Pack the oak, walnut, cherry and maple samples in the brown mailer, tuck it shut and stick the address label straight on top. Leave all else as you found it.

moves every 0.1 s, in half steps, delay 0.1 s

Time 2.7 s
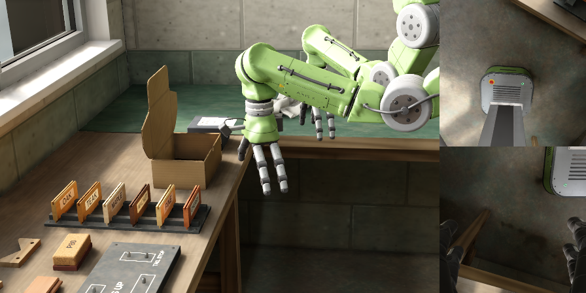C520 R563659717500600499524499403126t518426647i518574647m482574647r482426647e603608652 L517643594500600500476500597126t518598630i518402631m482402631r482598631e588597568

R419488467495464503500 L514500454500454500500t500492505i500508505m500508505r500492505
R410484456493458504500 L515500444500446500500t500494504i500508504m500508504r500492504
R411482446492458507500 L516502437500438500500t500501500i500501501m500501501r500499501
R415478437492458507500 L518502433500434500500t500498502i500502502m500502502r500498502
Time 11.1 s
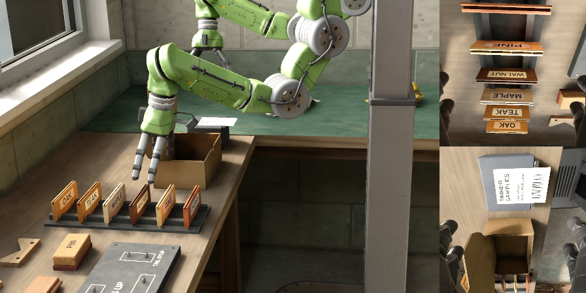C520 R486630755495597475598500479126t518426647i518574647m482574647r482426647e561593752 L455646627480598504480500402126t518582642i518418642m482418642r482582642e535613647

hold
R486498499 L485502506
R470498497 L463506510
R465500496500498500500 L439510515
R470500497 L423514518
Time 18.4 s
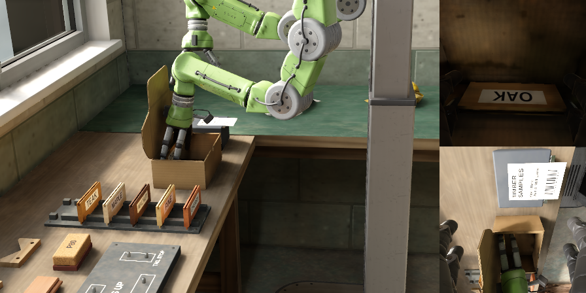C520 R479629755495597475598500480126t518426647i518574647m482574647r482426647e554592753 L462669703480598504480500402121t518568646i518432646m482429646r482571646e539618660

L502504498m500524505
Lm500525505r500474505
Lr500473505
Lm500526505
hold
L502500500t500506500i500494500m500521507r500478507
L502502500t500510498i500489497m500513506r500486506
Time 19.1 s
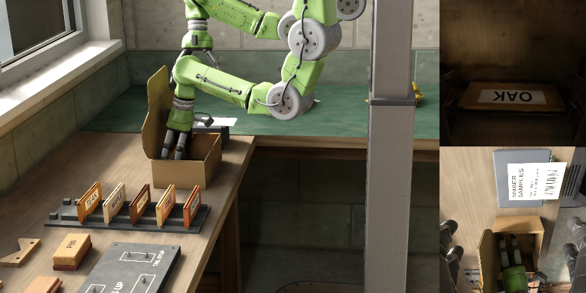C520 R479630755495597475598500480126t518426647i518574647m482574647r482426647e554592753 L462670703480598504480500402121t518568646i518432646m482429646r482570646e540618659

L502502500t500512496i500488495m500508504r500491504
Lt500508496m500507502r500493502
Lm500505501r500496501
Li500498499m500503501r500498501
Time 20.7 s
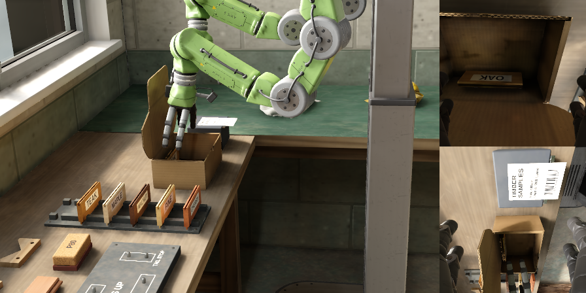C520 R479630755495597475598500480126t518426647i518574647m482574647r482426647e554592753 L466650687485599504480501402126t518583642i518418641m482417642r482582642e542616657

L482504387498500498500
L482502387498500498500
L482502389498500498500
L482502387498500498500
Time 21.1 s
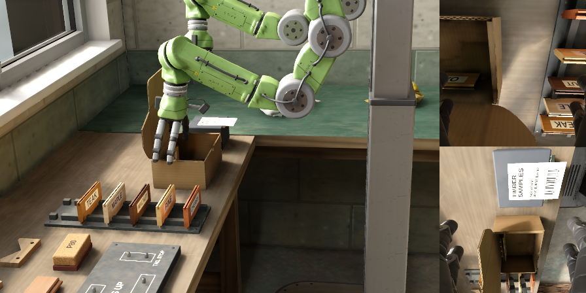C520 R479629755495597475598500480126t518426647i518574647m482574647r482426647e554592753 L462651663486599504480501402126t518582642i518418641m482417642r482582642e543615653

L478506390498500498500
L470510393
L462524404
L456538422
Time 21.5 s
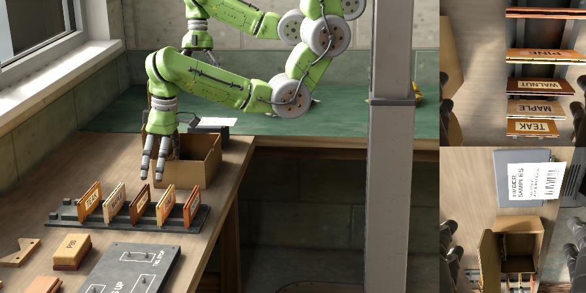C520 R479629755495597475598500480126t518426647i518574647m482574647r482426647e554592753 L456653640488599504480501402126t518583642i518418641m482417642r482582642e538614650

L460546450
L474544479
L485532496498498500500
L496514502
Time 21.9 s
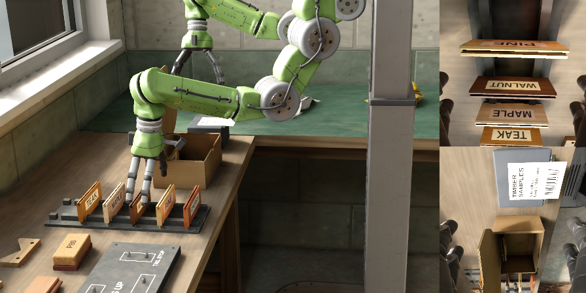C520 R479630754495597475598500480126t518426647i518574647m482574647r482426647e554592753 L449662631488599503480501402126t518582642i518418641m482417642r482582642e530614647

hold
hold
L500498500
L500506500t500493504i500505503m500508504r500493504
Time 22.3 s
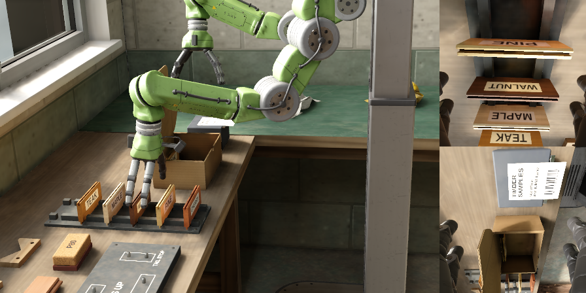C520 R479629755495597475598500480126t518426647i518574647m482574647r482426647e554592753 L449663631488599503480500402126t518582642i518418641m482417642r482582642e530615647

L500520500t500488505i500510505m500514505r500488504
L500528500t500488504i500511505m500513504r500488504
L502530500i500510503r500497502
L502522502t500499500i500503501m500502501r500497501
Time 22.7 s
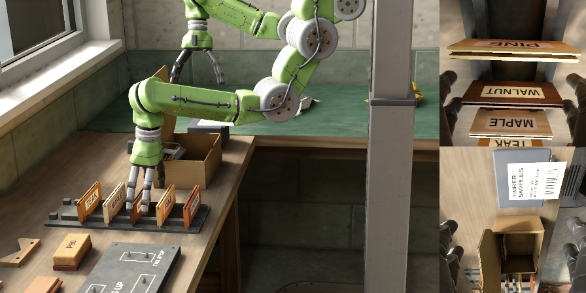C520 R479630754495597475598500480126t518426647i518574647m482574647r482426647e554592753 L448668631488599503480501402126t518570647i518427646m482428646r482572646e530615647

Lt500506498i500507502m500509503r500490503
L502500500t500501500i500514504m500517505r500481505
Lt500493502i500523504m500526505r500473505
Lt500491503i500519503m500526505
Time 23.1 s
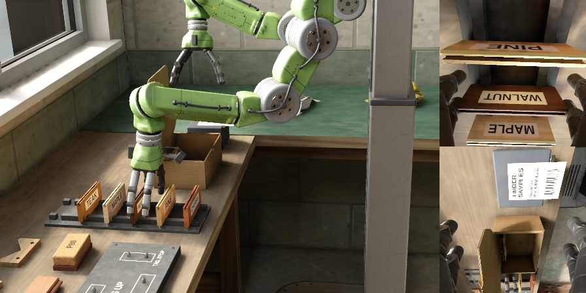C520 R479629754495597475598500480126t518426647i518574647m482574647r482426647e554592753 L448670631488599503480500402117t518572646i518439649m482429646r482572646e530616647

Lr500474505
L502488500t500499501i500503501m500524505r500476505
L502468500t500504498i500479495m500503500r500497500
L504442500
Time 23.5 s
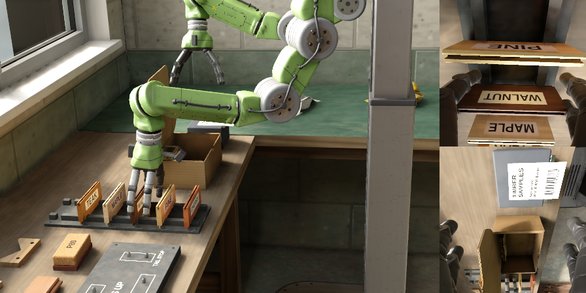C520 R479630754495597475598500480126t518426647i518574647m482574647r482426647e554592753 L448668631488599503480500402097t518565649i518452652m482429646r482571646e530616647

L512422497m500504501
L518418500i500493498m500506502r500495502
L526432513r500494502
L527456523m500507502r500493502
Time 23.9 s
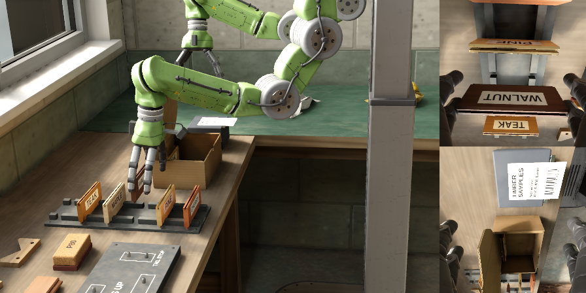C520 R479629754495597475598500480126t518426647i518574647m482574647r482426647e554592753 L451653631487599503481500402120t518569646i518432647m482428645r482572645e530613647

L523478528m500507502
L522492534m500508502r500492502
L525498544m500508503
L527498562500502500500m500509503r500491503
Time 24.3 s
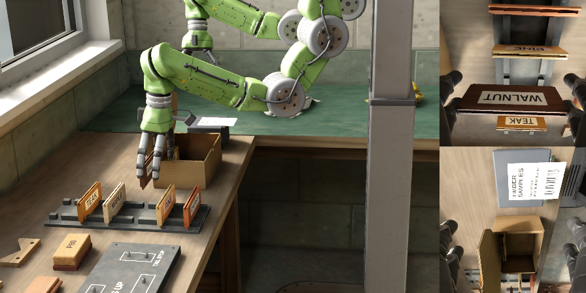C520 R479630755495597475598500480126t518426647i518574647m482574647r482426647e554592753 L456649638488599503480500402121t518569646i518432647m482429645r482572645e534613649

L525498584r500490503
L525498598m500510503
L523498602m500511503r500489503
L519498603r500489504
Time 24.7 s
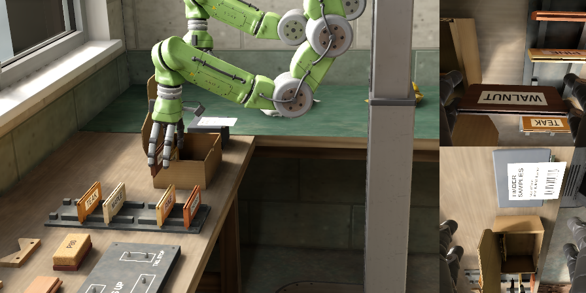C520 R479629755495597475598500480126t518426647i518574647m482574647r482426647e554592753 L461649657488599502480499402121t518569646i518432647m482429646r482571645e540614652

L519500603m500512503r500488504
L519500605r500487504
L521498604m500513504
L521496600r500486504
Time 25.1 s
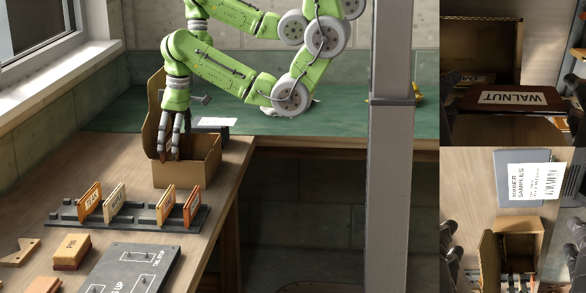C520 R479630755495597475598500480126t518426647i518574647m482574647r482426647e554592753 L465649679488599502480499402121t518569646i518432647m482429646r482571646e541615655

L518498595m500514504
L515498581r500485504
L512498559m500515504
L508500533r500484504
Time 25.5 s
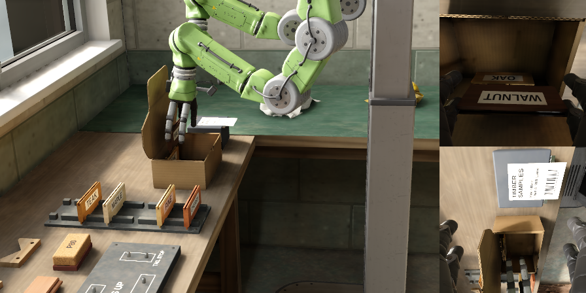C520 R479630755495597475598500480126t518426647i518574647m482574647r482426647e554592753 L468648698488599502480499402121t518569646i518432647m482429646r482571646e538615660

L503498514m500516504
R502498498 Lm500517504r500483504
hold
Lm500518504r500482504
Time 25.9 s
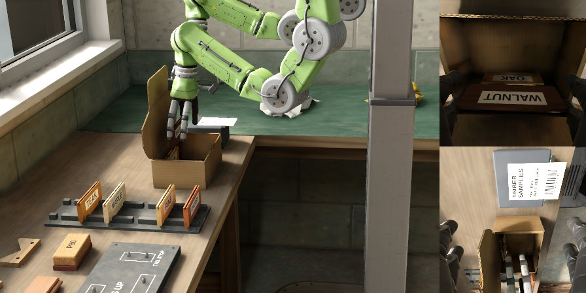C520 R479629755495597475598500480126t518426647i518574647m482574647r482426647e554592753 L469648701488599503480500402121t518569646i518432647m482429646r482571646e537615661

hold
L500502498m500519504
L498516500r500481504
L494532501m500519504
L494550501m500520504r500480504
